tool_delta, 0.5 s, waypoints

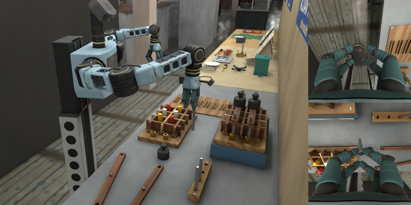R 155 460 1048, 0 100 -1, -39 -1 -92, 5, tips 19 -7 130, 19 14 130, -19 5 130, -19 -4 130. L 3 476 1822, 0 100 0, 89 0 -46, 28, tips 18 22 131, 19 -22 131, -19 -22 131, -19 21 131. Base. Camera 693, 0 39 92, 100 0 0

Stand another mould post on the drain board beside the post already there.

R389314495499499500495t500522487i500466479m500468476r500533475 L501500500500500500500t500500500i500500500m500500500r500500500 B500500500
